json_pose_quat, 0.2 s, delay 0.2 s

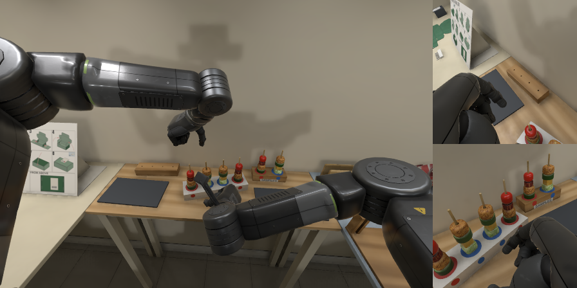R 443 80 115, 44 55 -71, 78 -63 0, 30, tips 15 16 124, 15 78 126, 6 44 74, -10 40 66, -22 39 59. L 508 165 281, 34 -5 -94, -15 -99 0, 36, tips 15 -12 124, 15 -82 126, 6 -44 74, -10 -40 66, -22 -39 59. Base. Camera 89 15 548, 83 14 -54, 16 -99 0
{"right": {"position": [0.443, 0.080, 0.115], "rotation": [0.163, -0.833, -0.400, -0.345], "gripper": 0.030, "thumb": [0.015, 0.016, 0.124], "index": [0.015, 0.078, 0.126], "middle": [0.006, 0.044, 0.074], "ring": [-0.010, 0.040, 0.066], "little": [-0.022, 0.039, 0.059]}, "left": {"position": [0.508, 0.165, 0.281], "rotation": [0.013, 0.982, -0.075, 0.173], "gripper": 0.036, "thumb": [0.015, -0.012, 0.124], "index": [0.015, -0.082, 0.126], "middle": [0.006, -0.044, 0.074], "ring": [-0.010, -0.040, 0.066], "little": [-0.022, -0.039, 0.059]}, "base": [0.000, 0.000, 0.000]}

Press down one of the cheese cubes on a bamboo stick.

{"done": true}
